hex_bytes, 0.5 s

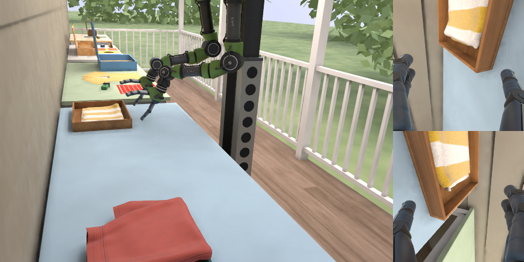R -379 487 1974, -84 47 -27, -45 -88 -14, 126, tips 0 -75 145, 12 74 146, -12 73 147. L -292 488 1704, -84 47 -27, 45 88 14, 126, tips 0 75 146, 12 -74 147, -12 -74 146. Base. Camera 598, 1 34 94, 100 -4 0

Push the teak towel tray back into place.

8088E058D8008008000008008008008008008008008008007FE72458C800800800007800800800800800800800800800800800800
